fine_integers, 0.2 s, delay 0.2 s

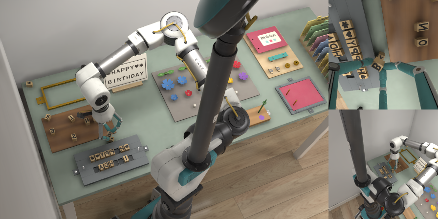R 372 61 70, -8 -15 -99, 58 -81 7, 16, tips 0 -31 201, 6 3 199, -6 3 200. Base. Camera -262 499 1572, 34 -39 -86, -61 -79 11
37237,6148,6999,28761,9199,-1898,1613,0,-3073,20139,570,269,19935,-574,271,19957,0,0,0

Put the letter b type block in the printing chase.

27709,4448,6734,24895,17891,-3363,134,0,-2634,20065,301,-76,19811,-295,-80,19817,-6,5,-1
